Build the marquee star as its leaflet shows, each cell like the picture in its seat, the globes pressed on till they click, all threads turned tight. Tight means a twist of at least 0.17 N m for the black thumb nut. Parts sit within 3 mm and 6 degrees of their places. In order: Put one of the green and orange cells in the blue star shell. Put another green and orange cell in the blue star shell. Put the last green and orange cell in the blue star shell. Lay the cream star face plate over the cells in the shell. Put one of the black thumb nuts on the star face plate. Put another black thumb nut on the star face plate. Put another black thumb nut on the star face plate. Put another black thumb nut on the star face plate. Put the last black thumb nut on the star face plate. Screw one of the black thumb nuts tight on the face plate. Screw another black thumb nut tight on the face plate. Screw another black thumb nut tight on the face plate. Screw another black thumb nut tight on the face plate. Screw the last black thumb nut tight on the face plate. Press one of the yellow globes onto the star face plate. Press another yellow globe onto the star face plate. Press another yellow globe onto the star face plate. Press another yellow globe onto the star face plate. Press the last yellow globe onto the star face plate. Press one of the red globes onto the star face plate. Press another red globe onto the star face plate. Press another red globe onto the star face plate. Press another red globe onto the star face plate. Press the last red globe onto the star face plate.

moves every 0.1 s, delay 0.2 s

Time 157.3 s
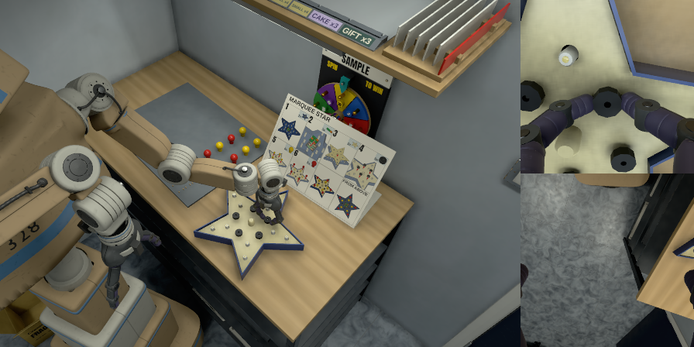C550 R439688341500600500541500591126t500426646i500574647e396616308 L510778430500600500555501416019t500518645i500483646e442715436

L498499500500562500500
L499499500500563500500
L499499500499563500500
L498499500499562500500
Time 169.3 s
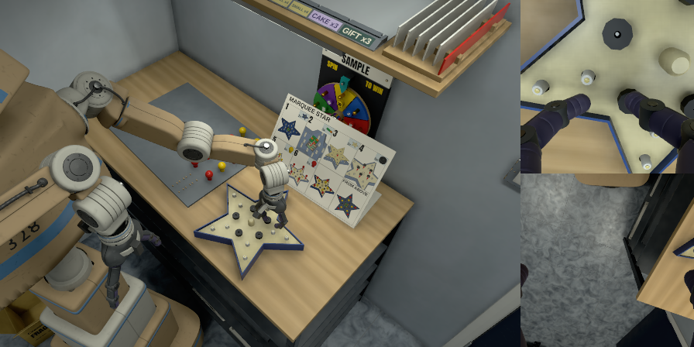C550 R439688341500600500541500591126t500426646i500574647e396616307 L512772424500600500409500542028t500523646i500478646e455701443

L496498492500445500500
L496498492500445499500
L494498492501446499500
L493498493501445500500
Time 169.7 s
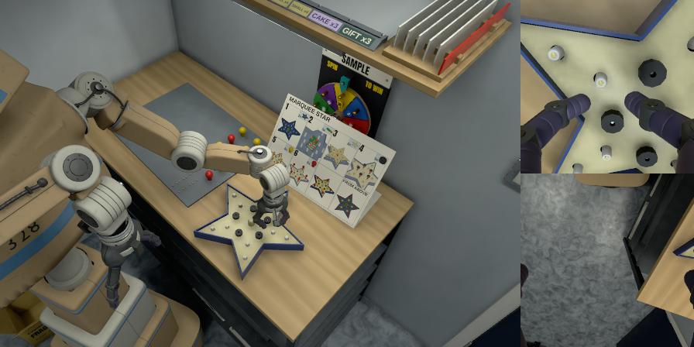C550 R439688341500600500541500591126t500426646i500574647e396616308 L512772420500600500410500456028t500523646i500478646e450707438

L493498494500445500500
L493499495500445499500
L492499495501445499500
L491499495501445499500
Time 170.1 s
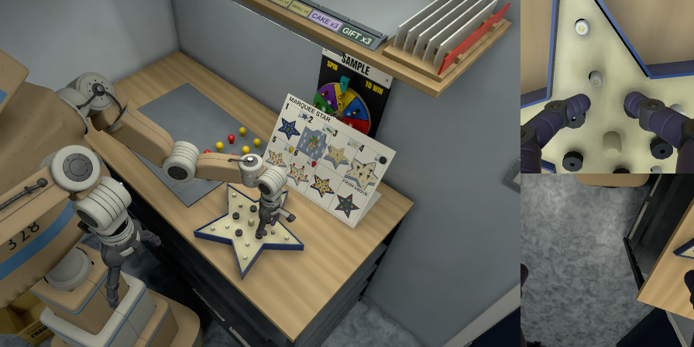C550 R439688341500600500541500591126t500426646i500574647e396616308 L510772418500600499458499409028t500523646i500478646e444713434

L490500495500445499500
L489501496500444500500
L489501497500445500500
L489502497500449500500
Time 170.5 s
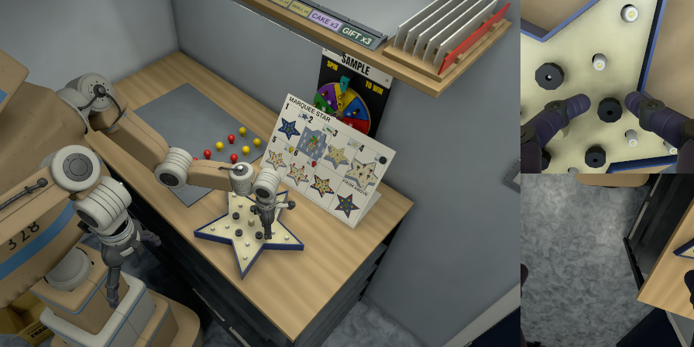C550 R439688341500600500541500591126t500426646i500574647e397616308 L506773416500600500544500410028t500523646i500478646e440717433

L490503498500455500500
L492504498501465500500
L495503499501476500500
L497501500500488500500
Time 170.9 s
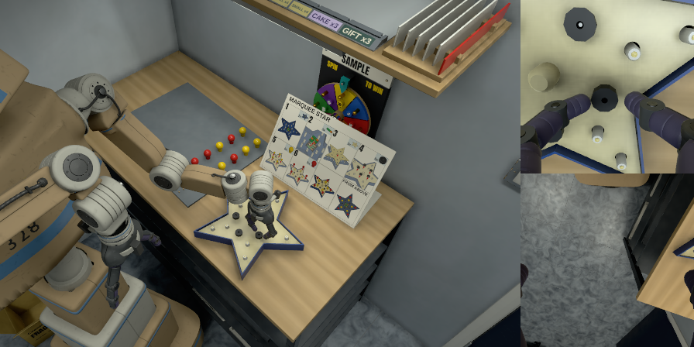C550 R439688341500600500541500591126t500426646i500574647e397616308 L503775415500600500586500449028t500523646i500478646e437719432

hold
hold
L498502499
L498504499t500495500i500504500
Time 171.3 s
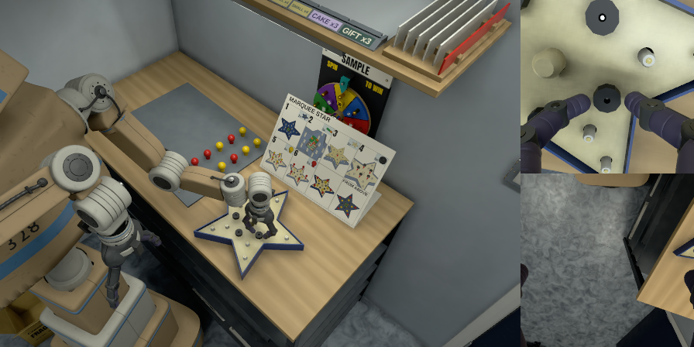C550 R439688341500600500541500591126t500426646i500574647e397616308 L503776416500600500589500455028t500523646i500478646e437719432

L498503499
L499501499i500504500
Lt500501500i500505500
L498500500501504500500t500498499i500503499
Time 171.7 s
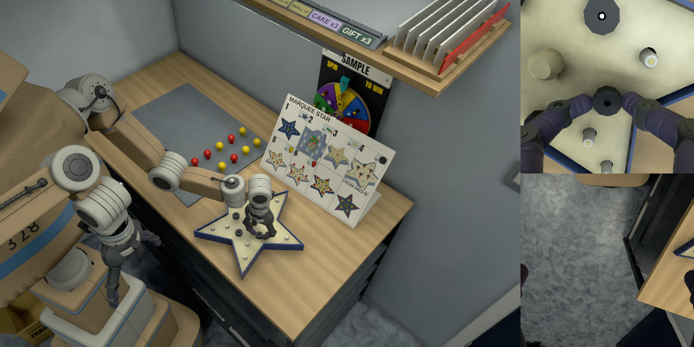C550 R439688341500600500541500591126t500426646i500574647e397616308 L502777415500600500589500455021t500519646i500481647e436719432

L498500500501525500500t500494498i500509497
L498500500500547500500t500489496i500514494
L499499500500560500500t500489496i500515494
L499499500500562500500i500515494
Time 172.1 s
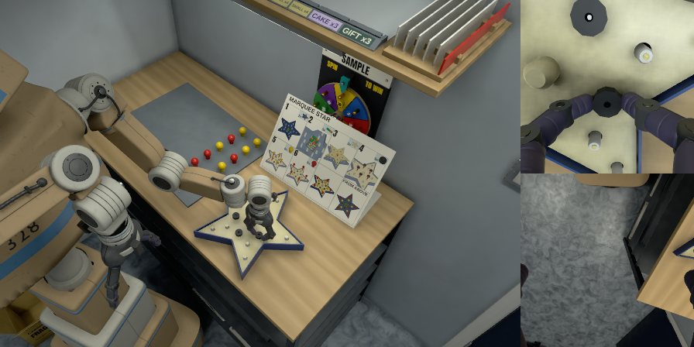C550 R439688341500600500541500591126t500426646i500574647e397616308 L502778415500600500570500428019t500518645i500483646e436719432

L499499500500562500500
L498499500499563500500
L499499500499563500500
L499499499500562500500
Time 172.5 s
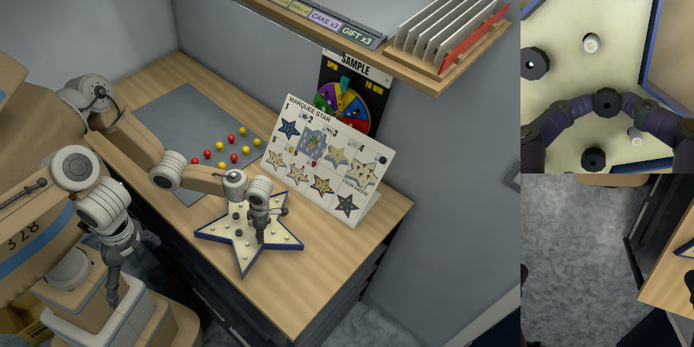C550 R439688341500600500541500591126t500426646i500574647e397616308 L502778415500600500488500401018t500518645i500483646e436719433

L499499499500562500500
L498499499500562500500e513491505
L498499499500563500500
L499499499500561501500
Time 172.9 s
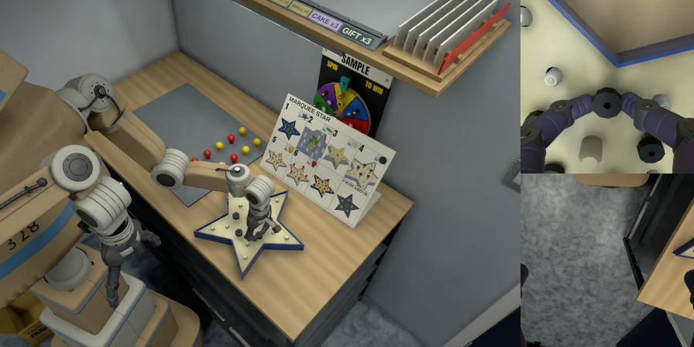C550 R439688341500600500541500591126t500426646i500574647e397616308 L502778415501600501410501457018t500518645i500483646e439717434

L499499499500562501500
L498499499500564501500
L498498499500562500500
L498498499500562501500
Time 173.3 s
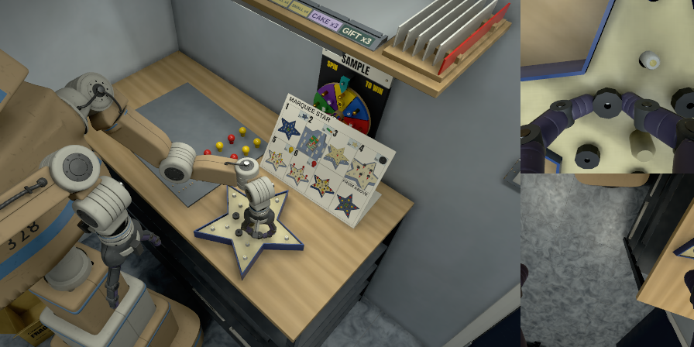C550 R439688341500600500541500591126t500426646i500574647e397616308 L502778415501600501405500532018t500518645i500483646e445713437

L498499499500562501500
L498499500500563501500
L498498500500562500500
L498498500500562500500
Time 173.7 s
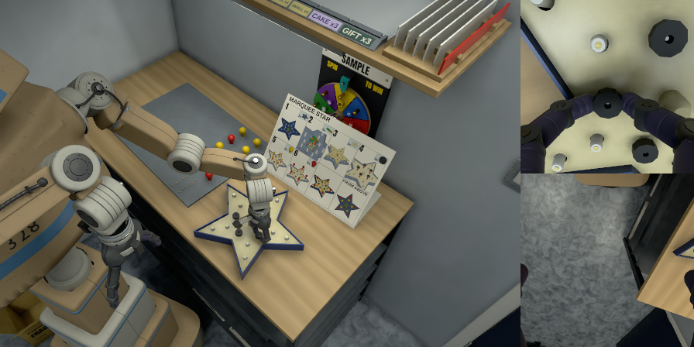C550 R439688341500600500541500591126t500426646i500574647e397616308 L503778415500600501466500594018t500518645i500483645e451707440

L498499500500562501500
L498499500500564501500
L498498500500563500500
L498498500500559500500t500492498i500510497
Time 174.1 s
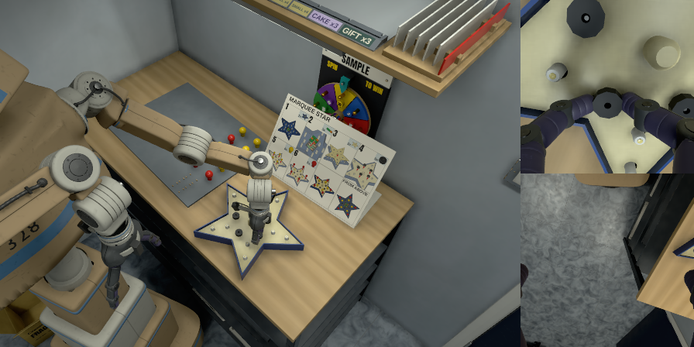C550 R439688341500600500541500591126t500426646i500574647e397616308 L503778415500600500551500586018t500518645i500483645e455702442

L498498500500539500500t500497499i500504499
L498497500t500501500i500499500
L498495500500497500500t500503500i500498500
L498493500500487500500
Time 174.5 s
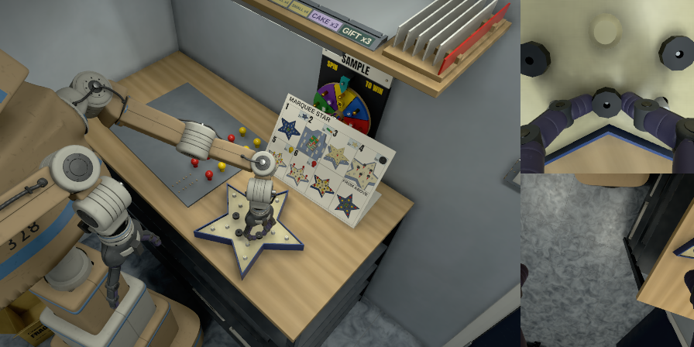C550 R439689341500600500541500591126t500426646i500574647e397616308 L503778415500600500589500546021t500519646i500481646e457699443

L498491499500468500500
L497490499500450500500
L497492499500441500500e496507495
L498495499500439499500t500501500i500499500e494509494
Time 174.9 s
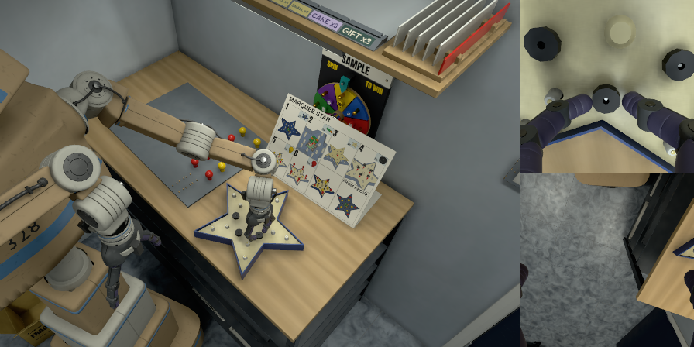C550 R439688341500600500541500591126t500426646i500574647e396616308 L503776415500600500563500578024t500521646i500480646e456700443

L497498500500437500500e494509494
L498497499500438500500t500502500i500498500e491511493
L499498498500439499500e483520487
L498498500500438500500e477524484
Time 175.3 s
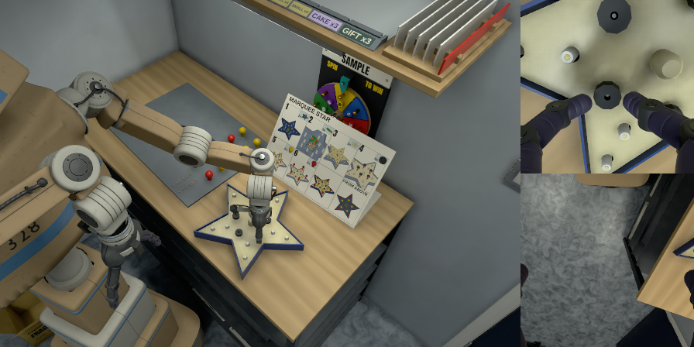C550 R439688341500600500541500591126t500426646i500574647e396616308 L503775415500600500482500598026t500522646i500479646e453704441

L496498501500439500500i500499501
L496498500500438500500
L498498500501438499500
L499498500501439499500
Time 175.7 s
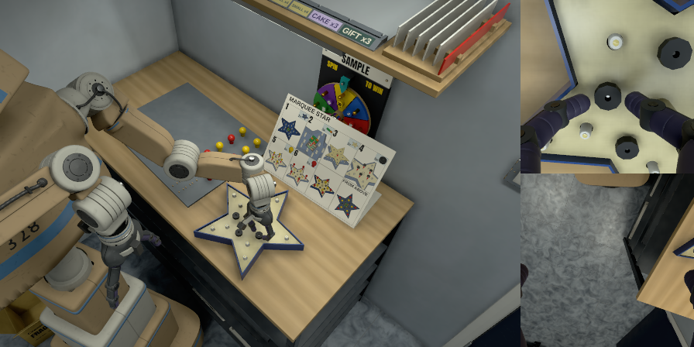C550 R439688341500600500541500591126t500426646i500574647e397616308 L502775415499600499408500539029t500523646i500478647e444713435

L499498499501438499500
L498498499500439499500
L498498499500438499500
L498498500500438499500
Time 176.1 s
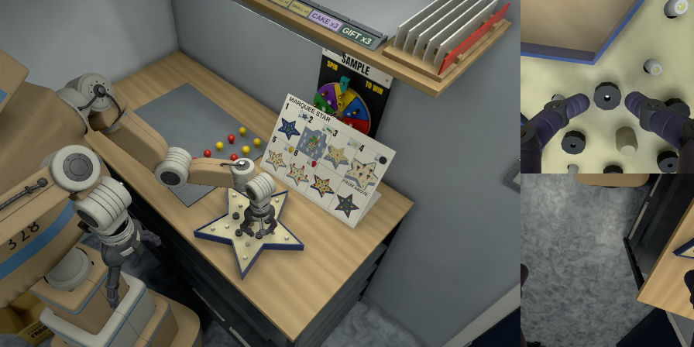C550 R439689341500600500541500591126t500426646i500574647e397616308 L502775415500600500411500454029t500523646i500478647e439717433

L499498500501438499500
L499498500501440499500
L499498500500439500500
L498498500500439500500
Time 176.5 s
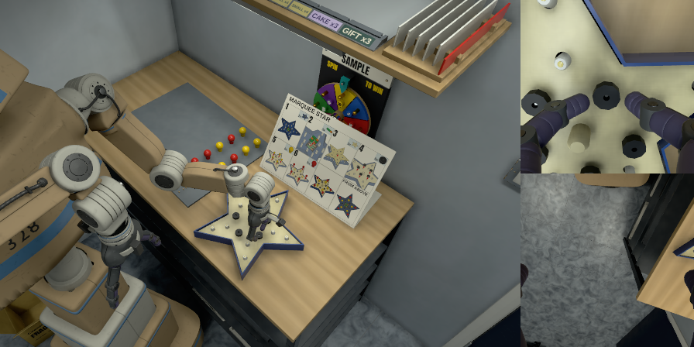C550 R439688341500600500541500591126t500426646i500574647e397616308 L502775415500600500468500405029t500523646i500478647e436719433

L498498499500438500500
L498498499501439499500
L499500500501439499500
L499502500500442500500
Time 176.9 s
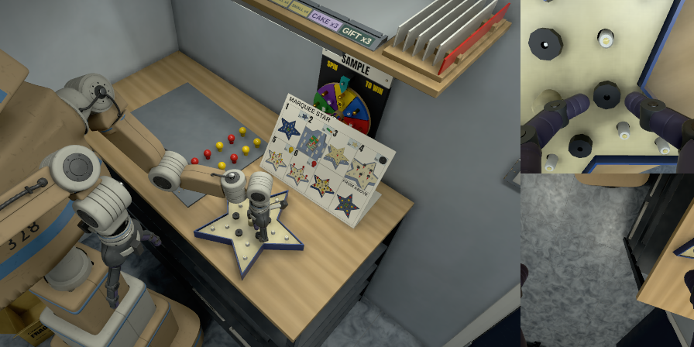C550 R439688341500600500541500591126t500426646i500574647e397616308 L502775415500600500561500421029t500523646i500478647e436719432

L499501500500463500500e503498498
L498499499
L498498500500498500500
hold
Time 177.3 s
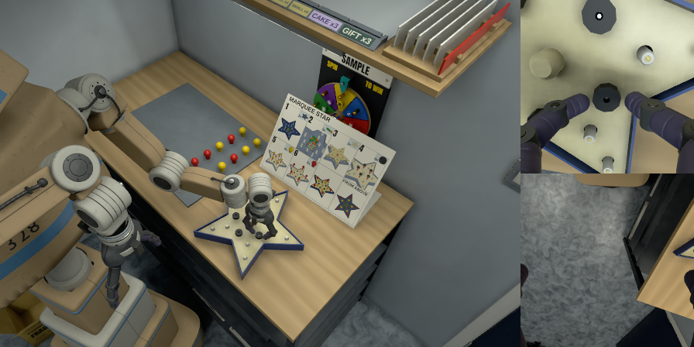C550 R439689341500600500541500591126t500426646i500574647e397616308 L502776415500600500589500455029t500523646i500478647e437719432

L498498499500500500500
hold
hold
L499501500
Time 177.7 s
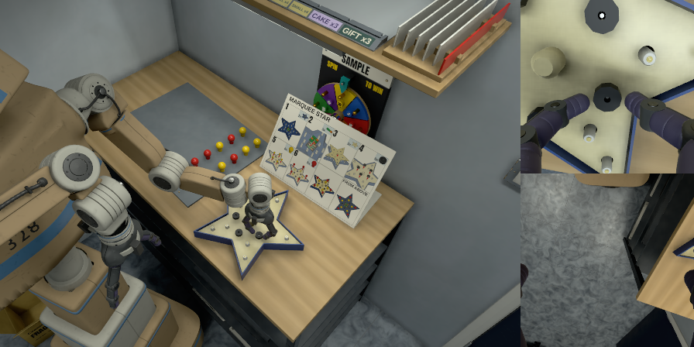C550 R439688341500600500541500591126t500426646i500574647e396616308 L502776415500600500589500455029t500523646i500478647e437719432

L498504500t500496501i500506500
L498503500
L499501500t500496500i500506499
Lt500500499
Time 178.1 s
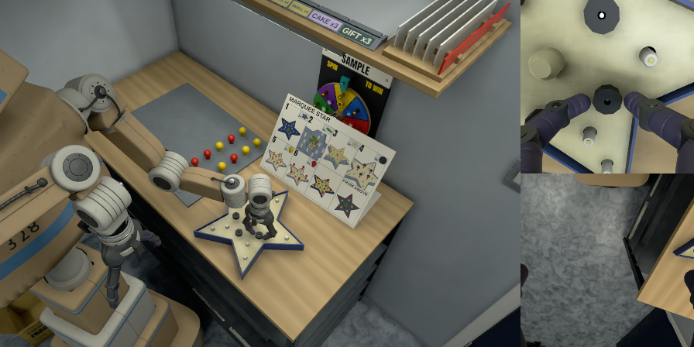C550 R439688341500600500541500591126t500426646i500574647e397616308 L502777415500600500589500455023t500520647i500481647e436719432

L498500500500504499500t500495498i500507497
L498500500500524499500t500491497i500513495
L499499500500547500500t500488496i500517493
L499499500501560500500
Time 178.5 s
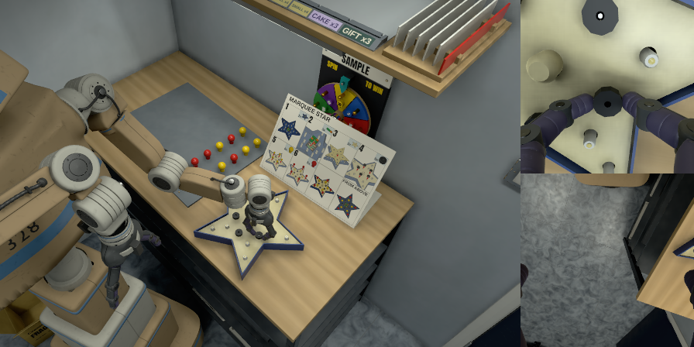C550 R439688341500600500541500591126t500426646i500574647e397616308 L502778415500600500577500436020t500519646i500482646e436719432

L499500500500563500500
L499499500500562500500
L498499499500562500500i500516494
L498499499500563500500
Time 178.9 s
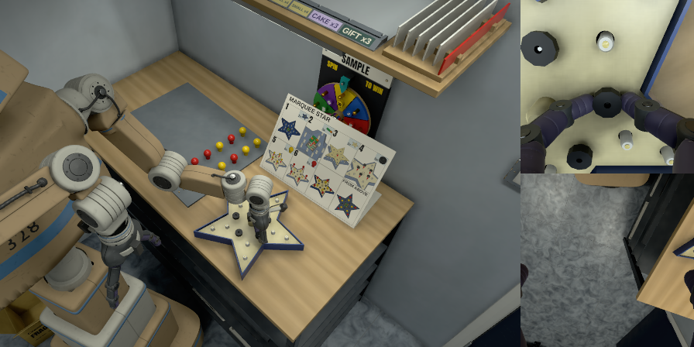C550 R439688341500600500541500591126t500426646i500574647e397616308 L502778415500600501500501400019t500518645i500483646e436719433

L499499500500563500500
L499499500500563500500
L498499499500563501500e513491504
L498499499500563501500
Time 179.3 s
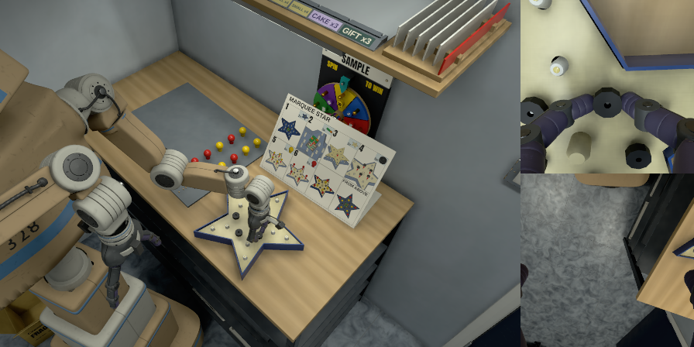C550 R439689341500600500541500591126t500426646i500574647e397616308 L502778416501600501422501437019t500518645i500483646e437718434

L498499499500563501500
L498499499500562500500
L498499499500563501500
L498499499500564501500e521481511
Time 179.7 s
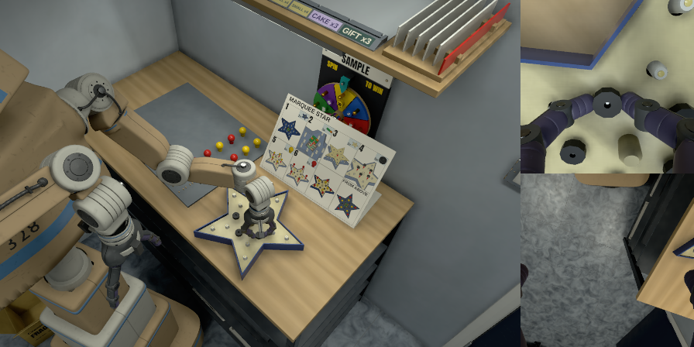C550 R439689341500600500541500591126t500426646i500574647e397616308 L502778415501600501400501509019t500518645i500483646e442715436

L498499499500563501500
L498499500500562501500
L498499500500563501500
L498499500500562501500
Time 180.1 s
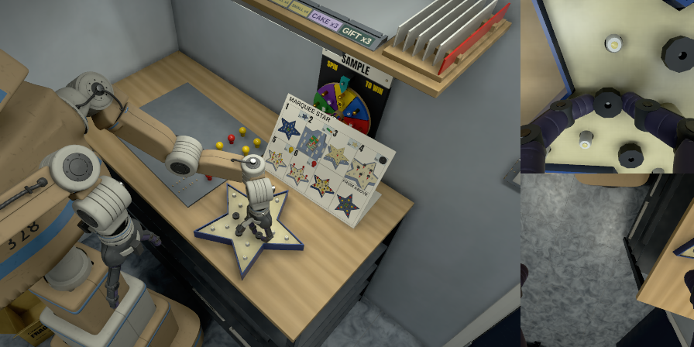C550 R439688341500600500541500591126t500426646i500574647e397616308 L503778415501600501446500584019t500518645i500483646e449708440

L498499500500563501500
L498499500500563500500
L498499500500563500500
L498499500500563500500
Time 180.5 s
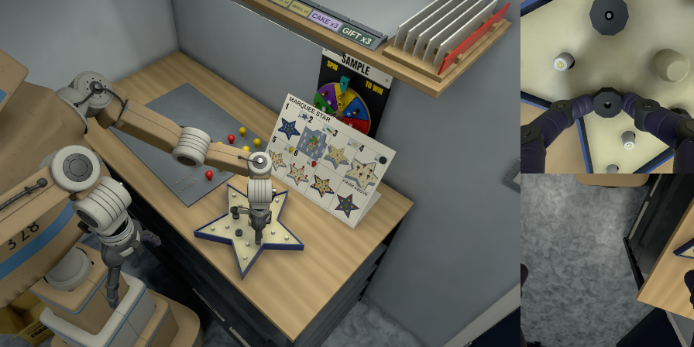C550 R439689341500600500541500591126t500426646i500574647e397616308 L503778415501600500541500591019t500518645i500483646e454703442

L498499500500558500500t500492497i500512496
L498498500500538500500t500497499i500504499
L498497500t500501500i500499500
L498496500500498500500t500503500i500497500
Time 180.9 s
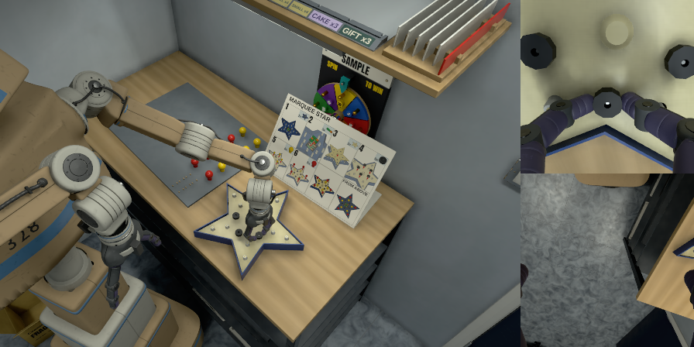C550 R439689341500600500541500591126t500426646i500574647e397616308 L502778415500600500588500548020t500519645i500483646e457699443

L498493500500487500500
L498490500500468500500e498503496
L498489499500450499500e497505495
L497493499500440500500e496506495
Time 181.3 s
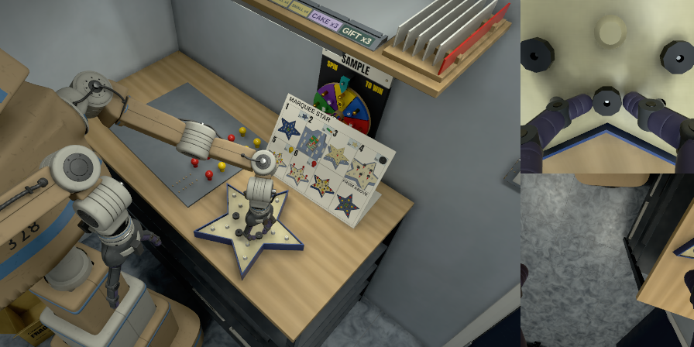C550 R439688341500600500541500591126t500426646i500574647e397616307 L502776416500600500571500571026t500522646i500480646e456700443

L498496499500439500500i500499500
L497498499500439500500t500501500i500498500
L499497499500438499500e490513491
L499498499500439499500e481523486
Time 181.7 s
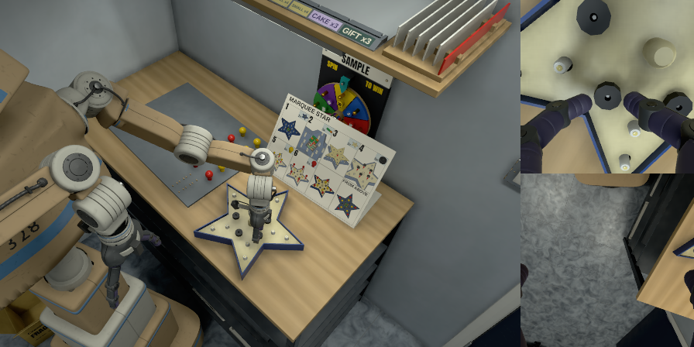C550 R439688341500600500541500591126t500426646i500574647e397616307 L503775415500600500503500600026t500522645i500479646e454703441

L497498500500437500500
L496498501500438500500e480519487
L497498500500438500500
L498498500500439500500
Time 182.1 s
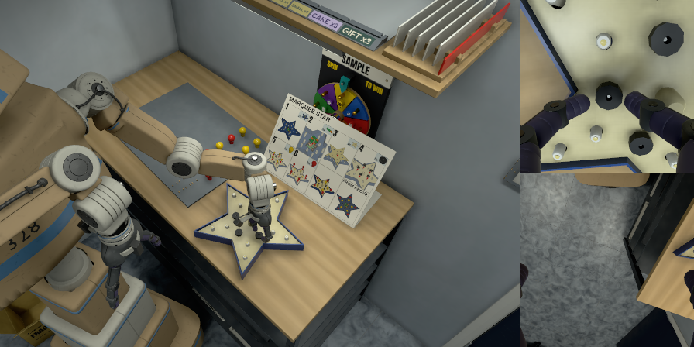C550 R439688341500600500541500591126t500426646i500574647e396616308 L503775415500600500425500566028t500523646i500478646e446711436

L498498500501439499500
L499498499501440499500
L498498499501438499500
L498498499500438499500
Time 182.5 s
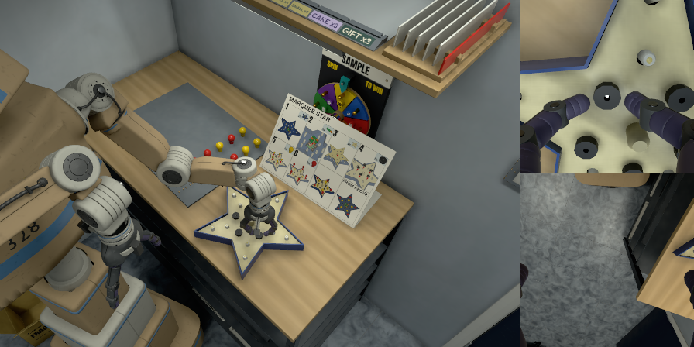C550 R439688341500600500541500591126t500426646i500574647e397616308 L502775415500600500401500485028t500523646i500478646e440716433

L498498500500439499500
L499498500500439499500
L499498500501439499500
L499498500501439500500
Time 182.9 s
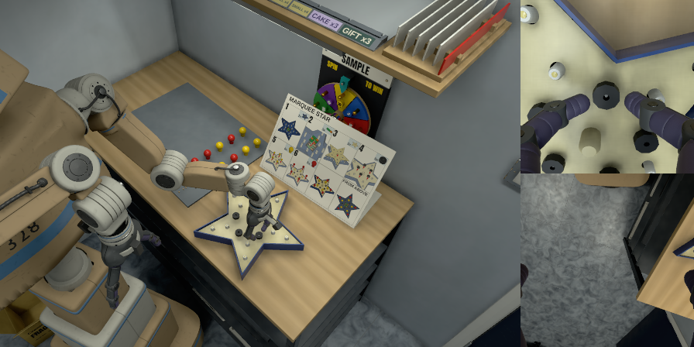C550 R439688341500600500541500591126t500426646i500574647e397616308 L502775415500600500458500409028t500523646i500478646e437719433

L498498500500438500500
L498498499500439499500
L498499499500439499500
L499500500500439500500
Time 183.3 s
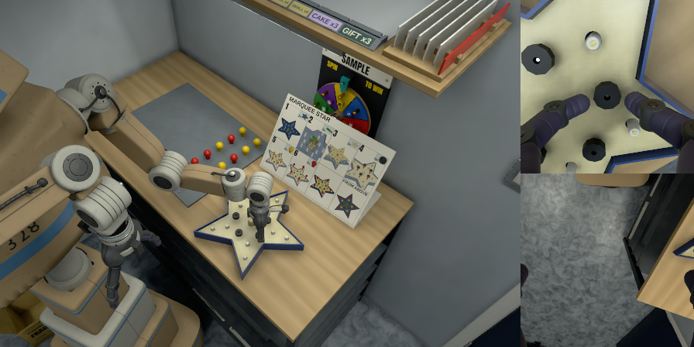C550 R439689341500600500541500591126t500426646i500574647e397616308 L502775415500600500533500406028t500523646i500478646e436719432

L499501500500443500500
L499501500501463500500
L498499499501484500500
hold
